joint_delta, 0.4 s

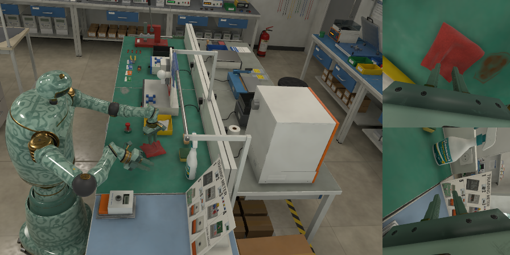R joints 104 52 -103 129 48 -89 30, 578 -198 969, 87 0 -50, 50 -2 87, 30. L joints 70 17 -46 75 101 -137 40, 603 153 855, 4 -2 -100, -77 -63 -2, 29. Torso joints 246. Base. Camera 538 -1417 2107, 15 80 -58, 99 -12 9

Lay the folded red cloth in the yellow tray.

R499500500500499501500500 L513474483475479509667503 B500500500
